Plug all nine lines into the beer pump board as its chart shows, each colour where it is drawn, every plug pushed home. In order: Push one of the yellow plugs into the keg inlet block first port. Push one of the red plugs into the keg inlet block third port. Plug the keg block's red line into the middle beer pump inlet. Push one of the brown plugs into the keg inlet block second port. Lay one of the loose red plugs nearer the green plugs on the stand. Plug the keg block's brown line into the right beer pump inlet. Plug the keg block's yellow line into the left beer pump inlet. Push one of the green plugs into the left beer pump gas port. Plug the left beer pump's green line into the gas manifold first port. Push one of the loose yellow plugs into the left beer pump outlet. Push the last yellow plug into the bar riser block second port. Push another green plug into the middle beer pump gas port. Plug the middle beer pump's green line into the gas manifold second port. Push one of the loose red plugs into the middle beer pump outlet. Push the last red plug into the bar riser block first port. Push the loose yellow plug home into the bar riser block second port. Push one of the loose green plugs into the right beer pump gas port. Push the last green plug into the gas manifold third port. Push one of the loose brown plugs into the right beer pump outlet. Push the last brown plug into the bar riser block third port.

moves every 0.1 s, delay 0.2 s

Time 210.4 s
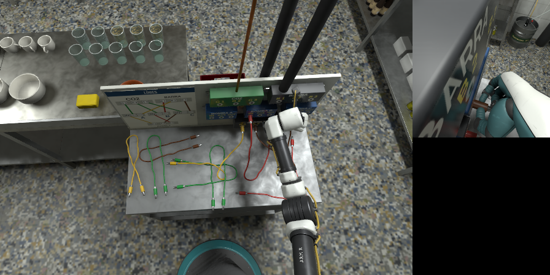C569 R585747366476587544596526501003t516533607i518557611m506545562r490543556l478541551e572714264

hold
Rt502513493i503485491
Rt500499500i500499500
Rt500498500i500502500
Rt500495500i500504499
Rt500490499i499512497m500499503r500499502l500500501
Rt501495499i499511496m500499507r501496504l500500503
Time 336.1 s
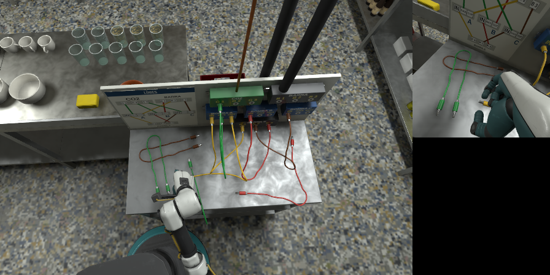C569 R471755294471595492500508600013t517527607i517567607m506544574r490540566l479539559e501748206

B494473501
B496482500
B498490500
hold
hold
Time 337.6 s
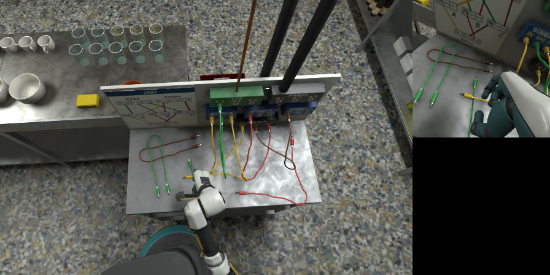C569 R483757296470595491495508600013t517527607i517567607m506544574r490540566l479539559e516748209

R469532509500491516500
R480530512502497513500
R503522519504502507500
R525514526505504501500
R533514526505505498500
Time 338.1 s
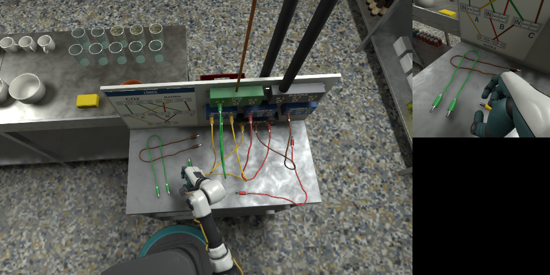C569 R472770301452586484479506598013t517527607i518567607m506544574r490540566l479539559e517747209

R529520521504504497500
R517526511
R507525504
R500517500
hold
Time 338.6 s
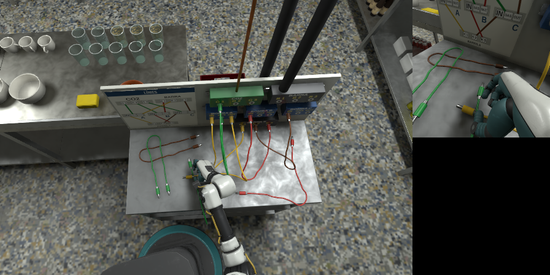C569 R484780311453588492484500599013t517527607i518567607m506544574r490540566l479539559e526745212

R499500499
hold
hold
hold
hold
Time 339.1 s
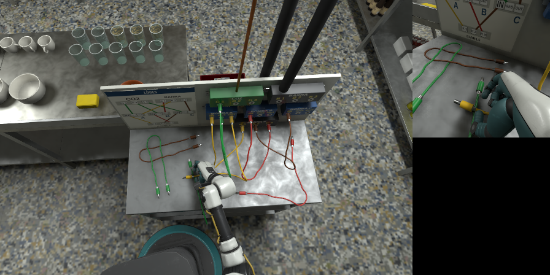C569 R484783311453588492484500599013t517527607i518567607m506544574r490540566l479539559e525745212

R499498501
R499498502
hold
hold
hold
R495506499500501500500
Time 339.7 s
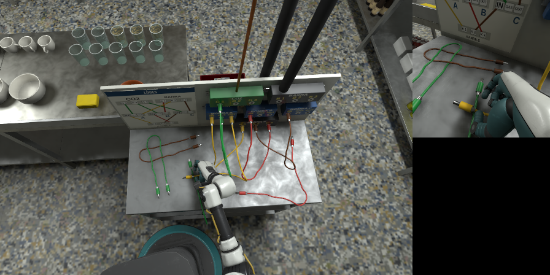C569 R484783312453588492484500599013t517527607i518567607m506544574r490540566l479539559e525745212

R492513498500502499500
R489517498
R488516498
R488515498500501500500
R489513498
R492509499
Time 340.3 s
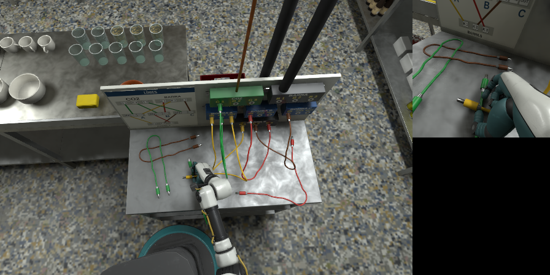C569 R481790311454588493486500599013t517527607i518567607m506544574r490540566l479539559e517748211

R494507498
R496506499t500505500i500497502
Ri499502502
hold
Rt500502499
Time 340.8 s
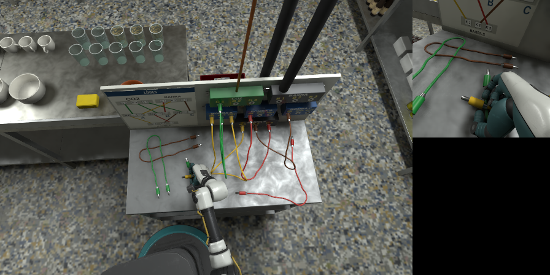C569 R478792311453588495487498599010t517529607i518564606m506544574r490540566l479539559e514748210

R497506498t500502500
Rt500499500i499502502
Rt501503498i501496500m500500499r500500498l500501499
Rt502511494i502488496m500500497r500500497l500501498
Rt503519489i504482491m500500497r500500497l501500497
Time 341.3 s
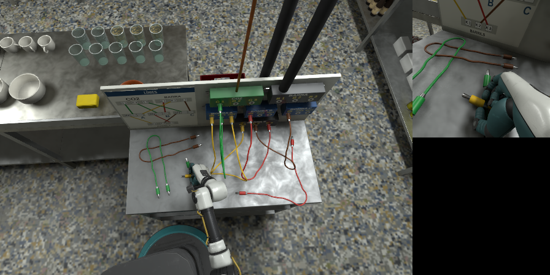C569 R478792311453588495487498599007t517532606i518565606m506544574r490540566l479539559e514748210

Rt502520489i503482490m500500497r500500497l501500497
R499504498m500500497r500500497
Ri504482490m500500497r500500497l500500498
Rt502519488i503481489m500500497r500500497l500500498
Rt503519488m500500497l500500498
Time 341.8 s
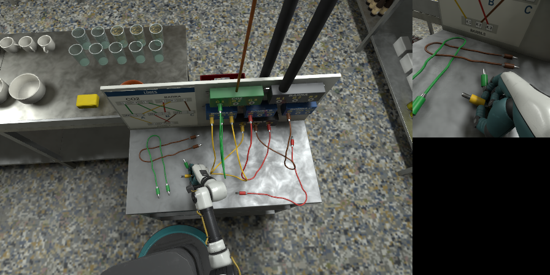C569 R478792311453588495487499599001t518537605i519561606m506544569r490540562l479539555e514748210

Rm500500497r500501497l500501498
hold
Rt503519487i504480488m500500497l500501498
Rm500501498r499501499l500501499
hold
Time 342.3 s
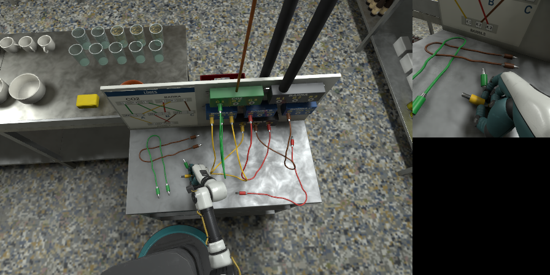C569 R478792311453588495487499599001t518537605i519562607m506544565r490541558l479540552e514748210

hold
Rm500500499r500501499l500501499
hold
hold
hold
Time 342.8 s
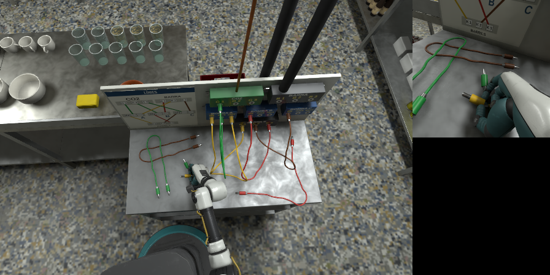C569 R478792311453588495487499599001t518537605i518561606m506545563r490542556l478542551e514748210

hold
hold
hold
hold
hold
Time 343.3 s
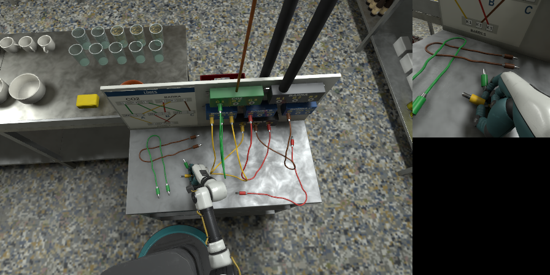C569 R478792311453588495487499599001t518537605i518561606m506545562r490542556l478542551e514748210

hold
hold
hold
hold
hold
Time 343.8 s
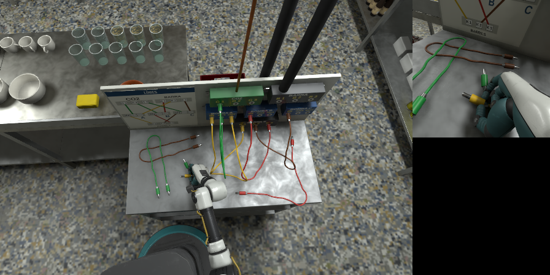C569 R478792311453588495487499599001t518537605i518561606m506545562r490542556l478542551e514748210

hold
hold
hold
hold
hold
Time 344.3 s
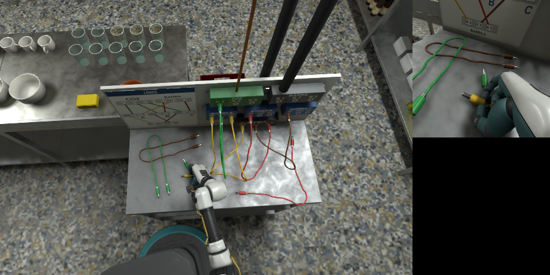C569 R478792311453588495487499599001t518537605i518561606m506545562r490542556l478542551e514748210

hold
hold
hold
hold
hold
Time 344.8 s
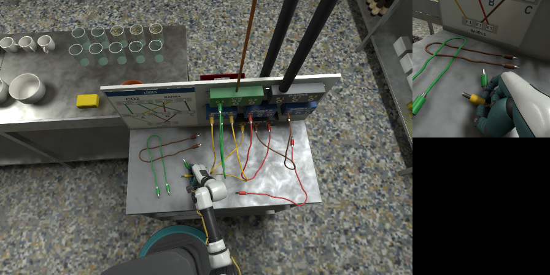C569 R478792311453588495487499599001t518537605i518561606m506545562r490542556l478542551e514748210

hold
hold
hold
hold
hold
